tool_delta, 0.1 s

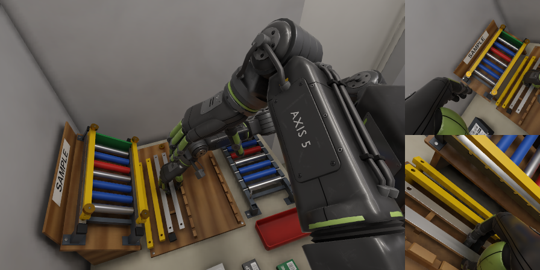R -168 761 488, -9 100 -3, -95 -9 -30, 16, tips 15 31 125, 24 61 126, 6 62 126, -10 40 66, -21 39 60. L -9 323 292, 0 100 0, 99 0 -13, 96, tips 15 12 123, 21 -106 124, 4 -106 125, -13 -107 122, -28 -104 102. Base. Camera 782, -5 70 72, 100 6 0

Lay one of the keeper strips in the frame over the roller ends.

R500500500500500500484t502523491i497489495m500489495r500500497l500500497 L500500500500500500500 B500500500
